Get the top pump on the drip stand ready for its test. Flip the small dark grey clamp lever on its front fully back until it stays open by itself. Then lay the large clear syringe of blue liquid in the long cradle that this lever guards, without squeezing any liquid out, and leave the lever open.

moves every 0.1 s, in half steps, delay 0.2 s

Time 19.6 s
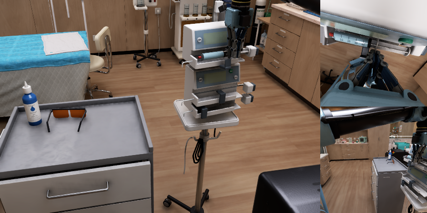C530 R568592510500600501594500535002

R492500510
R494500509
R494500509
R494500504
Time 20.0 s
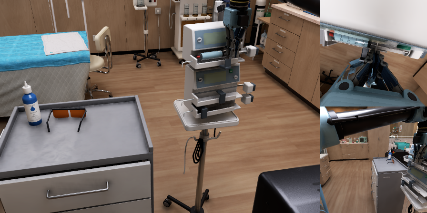C530 R567592512500600501594500535002

R495506502
R496508498
R498510499
R497508497
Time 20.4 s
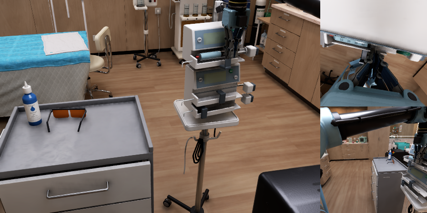C530 R567594513500600501594500535002

R497508497
R497508497
R499506497
hold
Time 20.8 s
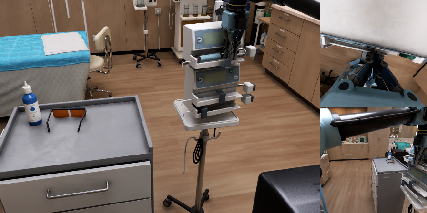C530 R567596513500600501594500535002

R499500497
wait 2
R501500498500500500510
R501500498500500500506
R503500499
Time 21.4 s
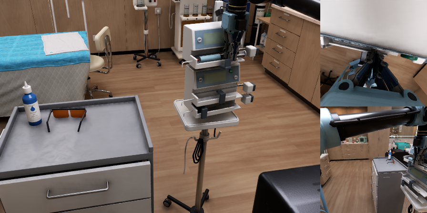C530 R567596513500600501593500535002

R501496498
R501490498
R499482497
R498464499
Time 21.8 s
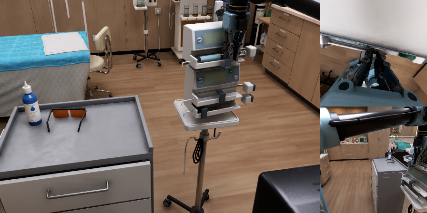C530 R567596513499600501593500535012

R499448497500500500518
R501440487
R505440476500500500540
R513442458500500500533
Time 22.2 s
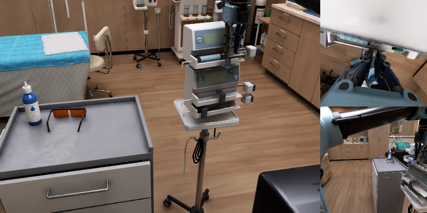C530 R568588513499600501593500535018

R521446444500500500540
R525458434500500500530
R522472442501500498540
R515484458501500498531
